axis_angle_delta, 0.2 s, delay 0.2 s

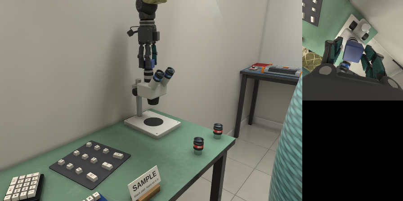R 799 -42 300, 0 0 -100, 57 -82 0, 64. Camera 41 452 465, 78 -52 -35, -56 -83 -2

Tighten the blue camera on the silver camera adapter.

position: -1.5 -0.4 5.7; rotation: 0.06 -0.65 0.76 14.6
